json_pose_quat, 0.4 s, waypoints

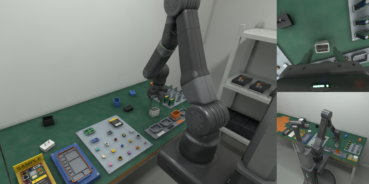R 412 -124 65, 0 0 -100, -24 -97 0, 68. Base. Camera -154 569 643, 63 -61 -48, -66 -74 6
{"arm": {"position": [0.412, -0.124, 0.065], "rotation": [0.002, -0.993, 0.120, -0.002], "gripper": 0.068}, "base": [0.000, 0.000, 0.000]}

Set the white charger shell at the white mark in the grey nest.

{"arm": {"position": [0.412, -0.122, 0.042], "rotation": [0.002, -0.994, 0.105, -0.001]}}
